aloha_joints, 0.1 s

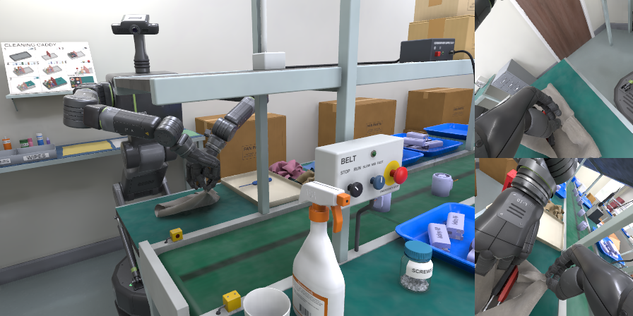R joints 91 17 -101 65 116 -46 -41, 579 17 95, 1 2 -100, 23 97 2, 0, tips 16 36 123, 23 47 124, 5 43 123, -10 43 56, -22 42 51. L joints 91 34 -108 96 114 -37 -45, 450 32 57, 0 -5 -100, 0 100 -5, 2, tips 15 -39 124, 24 -55 126, 6 -55 125, -9 -41 66, -21 -39 59. Torso joints 246. Base. Camera 1483 -398 461, -83 48 -27, 51 86 -5
[1.593, 0.594, -1.884, 1.669, 1.985, -0.648, -0.783, 0.02, 0.015, -0.039, 0.124, 0.024, -0.055, 0.126, 0.006, -0.055, 0.125, -0.009, -0.041, 0.066, -0.021, -0.039, 0.059, 1.594, 0.294, -1.755, 1.128, 2.029, -0.804, -0.709, 0.00, 0.016, 0.036, 0.123, 0.023, 0.047, 0.124, 0.005, 0.043, 0.123, -0.010, 0.043, 0.056, -0.022, 0.042, 0.051, 0.246, 0.000, 0.000, 0.000]

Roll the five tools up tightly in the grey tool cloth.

[1.593, 0.594, -1.884, 1.669, 1.985, -0.648, -0.783, 0.02, 0.015, -0.038, 0.124, 0.024, -0.055, 0.126, 0.007, -0.056, 0.126, -0.009, -0.041, 0.066, -0.021, -0.039, 0.059, 1.608, 0.307, -1.758, 1.162, 2.020, -0.802, -0.683, 0.00, 0.017, 0.049, 0.119, 0.021, 0.040, 0.121, 0.005, 0.039, 0.121, -0.010, 0.043, 0.056, -0.021, 0.041, 0.052, 0.246, 0.000, 0.000, 0.000]
